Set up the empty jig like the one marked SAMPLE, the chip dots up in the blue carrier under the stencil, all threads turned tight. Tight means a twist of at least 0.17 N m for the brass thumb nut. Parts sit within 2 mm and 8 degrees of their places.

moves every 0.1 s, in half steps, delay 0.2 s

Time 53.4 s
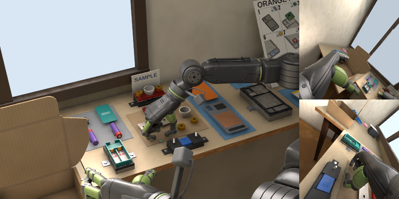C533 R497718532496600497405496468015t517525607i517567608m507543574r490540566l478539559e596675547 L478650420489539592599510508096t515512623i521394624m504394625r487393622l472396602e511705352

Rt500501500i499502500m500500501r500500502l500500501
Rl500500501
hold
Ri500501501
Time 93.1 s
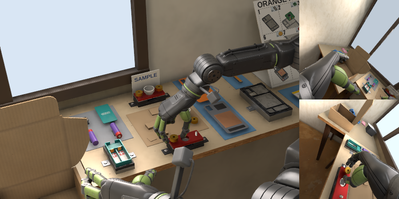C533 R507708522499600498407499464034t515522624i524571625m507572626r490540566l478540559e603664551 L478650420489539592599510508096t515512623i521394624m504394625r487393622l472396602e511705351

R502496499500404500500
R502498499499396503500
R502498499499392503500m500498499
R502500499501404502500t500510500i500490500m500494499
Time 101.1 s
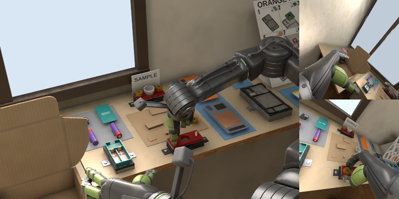C533 R507709522498600498505502600030t516524624i524569625m506569625r490541560l478540554e576653531 L478650420489539592599510508096t515512623i521394624m504394625r487393622l472396602e511705351

R501500502r500500502l500500503
Rl501500502
hold
Rl500500501
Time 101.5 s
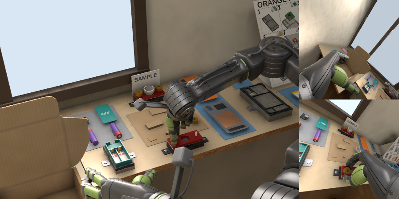C533 R507710522498600498505502600029t515525624i524569625m506569625r490540566l479539559e576653531 L478650420489539592599510508096t515512623i521394624m504394625r487393622l472396602e511705351

hold
R502498499498484501500l500500501
R502498499498460501500
R501498502500432500500
R501498502500408500500e559486549
R503498501500394500500
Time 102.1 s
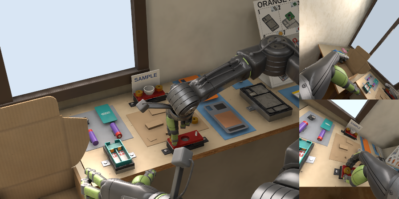C533 R507709522498600498485502599029t515525624i524569625m506569625r490540566l479539560e581652536 L478650420489539592599510508096t515512623i521394624m504394625r487393622l472396602e511705351

R502498499501392502500
R502500499499392503500e573514547
R502500499498392501500
R500498500500402500500e546510524
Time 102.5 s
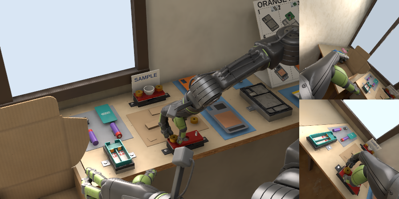C533 R507709522499600498427501568029t515525624i524569625m506569625r490540566l479539560e592652545 L478650420489539592599510508096t515512623i521394624m504394625r487393622l472396602e511705351

R501498502499412503500
R501498502499418503500
R501500502498422501500
R500496500500422500500
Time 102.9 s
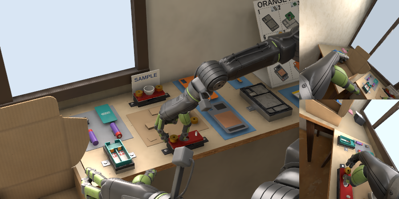C533 R507709522499600498400499502029t515525624i524569625m506569625r490540566l479539560e603655551 L478650420489539592599510508096t515512623i521394624m504394625r487393622l472396602e511705351

R500498500500418500500e470560487
R502500499501412502500
R503502501500404500500t500502500i500497500m500497500
R503498501501398502500t500504500i500496500m500495500
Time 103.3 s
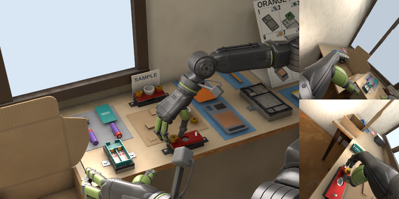C533 R507708522499600498415498447029t515525624i524569625m506569625r490540566l479539560e600665550 L478650420489539592599510508096t515512623i521394624m504394625r487393622l472396602e511705351

R502498499499396503500i500496500
R502498499501410502500t499503500i500496500m500495500
R502498499502432499500t499500500i500501500m500501500e428468432
R503498501502472499500t500505499i500499499m500499499l500500499
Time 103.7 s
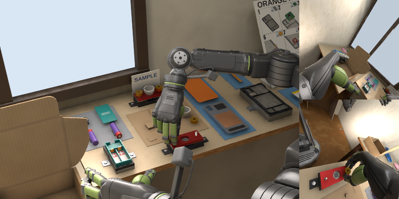C533 R507709522499600497480497402022t516527624i524565625m506564625r490540566l479539560e580668537 L478650420489539591599510508096t515512623i521394624m504394625r487393622l472396602e511705351

R503496501502520499500t500512497i499496499m500496498r500500497l500500497
R503500503502562499500t501518495i499493498m500493497l501500497
R503498501502590499500r500500497
R502496499502602499500t503516496i499494499m499493498r500500497l501501498e595500567
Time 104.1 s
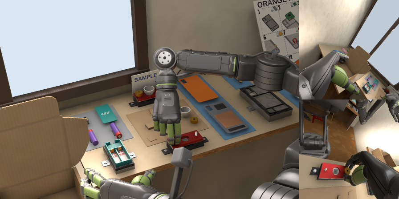C533 R507709522499600498487498401019t515528624i523562624m506562624r490540564l478539558e582667538 L478650420489539592599510508096t515512623i521394624m504394625r487393622l472396602e511705351

R502498499500604500500l501500498
R502498499501600502500r500500497l500500498e571466539 Le502502499
R502498499501588502500i499494498r500500497l500500498
R502498499501580502500
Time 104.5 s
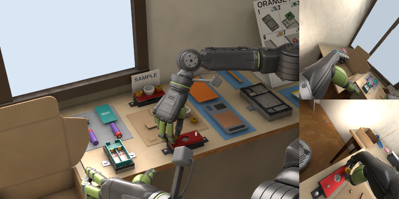C533 R507709522500600498424498435017t514530624i523562625m506561624r490540561l479540555e599664550 L478650420489539592599510508096t515512623i521394624m504394625r487393622l472396602e511705351

R502498499498578501500r500501498l500501498
R502498499500578500500
R503498501500578500500e489480493
R501498502500582500500r499501499l500501499
